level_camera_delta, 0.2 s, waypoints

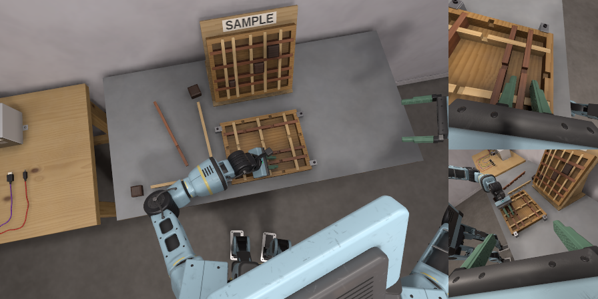R 545 762 263, -81 58 11, 16 3 99, 110. L 203 1086 192, 72 68 13, 18 0 -98, 27. Base. Camera 1113, 0 98 22, 100 0 0

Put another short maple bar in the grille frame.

R500501500500500500500 L501501500500500500500 B500500500
